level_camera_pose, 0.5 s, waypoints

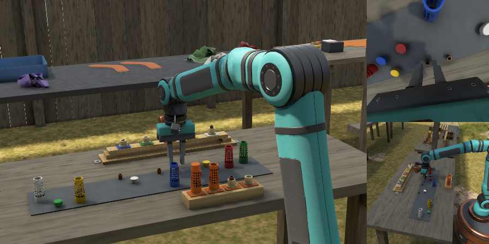R -39 593 1515, -1 100 0, -97 -1 -24, 24. Camera 634, -1 30 96, 100 3 0
R490648629499600500403499476024

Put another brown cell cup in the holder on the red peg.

R490652629
